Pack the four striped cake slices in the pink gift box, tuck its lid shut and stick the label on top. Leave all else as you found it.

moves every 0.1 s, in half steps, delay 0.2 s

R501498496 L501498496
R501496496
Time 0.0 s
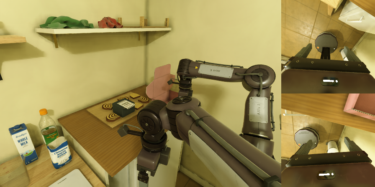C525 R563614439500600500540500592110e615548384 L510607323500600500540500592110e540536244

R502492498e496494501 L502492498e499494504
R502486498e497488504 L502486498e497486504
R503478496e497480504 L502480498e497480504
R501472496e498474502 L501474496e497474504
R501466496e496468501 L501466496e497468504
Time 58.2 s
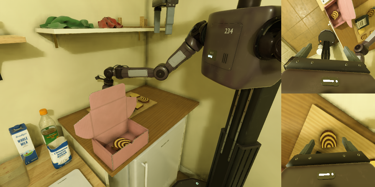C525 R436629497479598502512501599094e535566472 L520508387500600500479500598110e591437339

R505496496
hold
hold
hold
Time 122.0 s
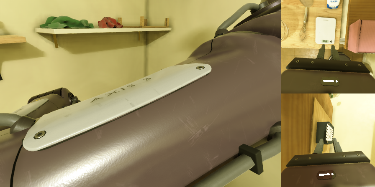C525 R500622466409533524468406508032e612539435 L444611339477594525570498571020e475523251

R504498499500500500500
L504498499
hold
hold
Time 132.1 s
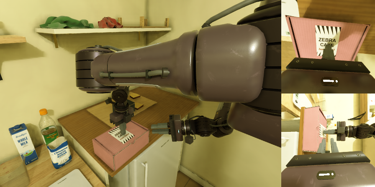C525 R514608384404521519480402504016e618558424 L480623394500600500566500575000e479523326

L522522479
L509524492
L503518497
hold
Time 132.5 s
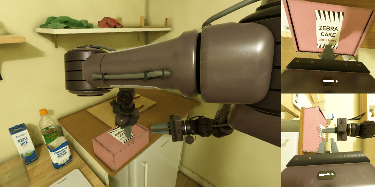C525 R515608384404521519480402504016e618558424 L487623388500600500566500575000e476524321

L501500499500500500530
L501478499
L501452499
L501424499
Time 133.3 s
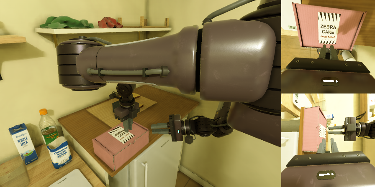C525 R514608384404521519480402504016e618558424 L487611388500600500566500575020e474518319

L500482497
L501498499
hold
hold
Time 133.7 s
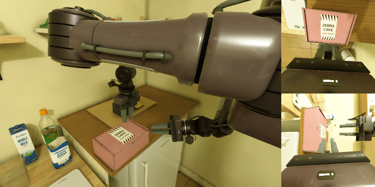C525 R515608384404521519480402504016e618558424 L487599388500600500566500576030e473508319

hold
R503498494
R503498494
hold
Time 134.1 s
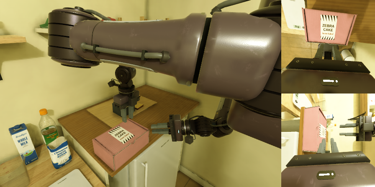C525 R514608384404521519480402504016e618558424 L487598388500600500566500575030e473507319

hold
hold
hold
hold
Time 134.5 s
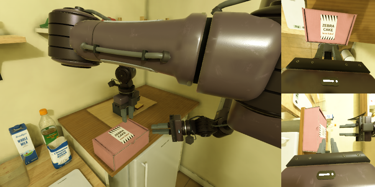C525 R515608384404521519480402504016e618558424 L487598388500600500566500576030e473508319

hold
hold
hold
hold
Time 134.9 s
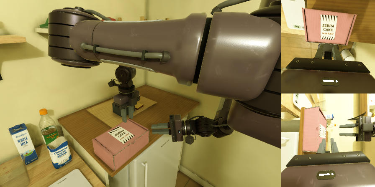C525 R515608384404521519480402504016e618558424 L487598388500600500566500575030e473508319

hold
hold
hold
hold
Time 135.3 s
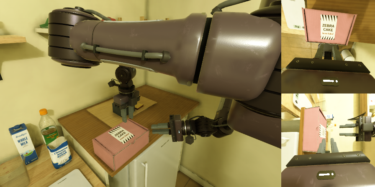C525 R515608384404521519480402504016e618558424 L487598388500600500566500575030e473508319

done
